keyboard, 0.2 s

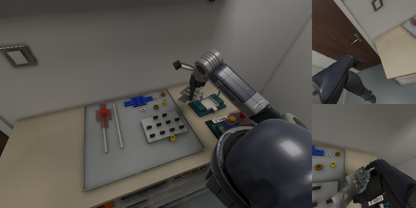R 171 437 536, -6 100 -1, 23 3 97, 60, tips 15 -5 124, 15 96 126, 6 45 63, -10 42 56, -22 42 51. L -562 259 -60, 0 100 0, 56 0 -83, 96, tips 15 12 123, 21 -106 124, 4 -106 125, -13 -107 122, -28 -104 102. Base. Head -34 44. Camera 606, 0 70 72, 100 0 0

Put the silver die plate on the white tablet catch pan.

R> d42 r3 w22 e7 l1 x15
